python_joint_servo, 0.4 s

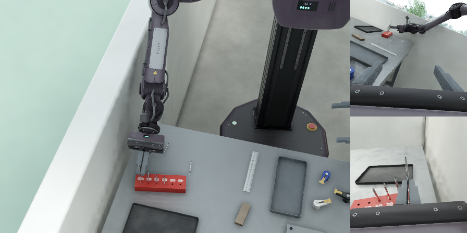R joints 70 70 -120 72 31 -10 -80, 640 -542 73, 96 -10 -28, -11 -99 0, 3. L joints 48 63 -83 99 -11 48 -119, 438 79 111, 3 -99 -11, -97 -6 25, 110. Torso joints 732. Camera 1531 -391 1437, -63 -3 -77, -6 100 1
right.servo_j([1.226, 1.229, -2.098, 1.257, 0.545, -0.179, -1.390])
right.gripper.move(0.003)
left.servo_j([0.837, 1.098, -1.444, 1.737, -0.187, 0.835, -2.084])
left.gripper.move(0.110)
torso.move(0.732)

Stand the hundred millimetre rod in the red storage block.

right.servo_j([1.183, 1.193, -2.097, 1.212, 0.576, -0.182, -1.371])
right.gripper.move(0.000)
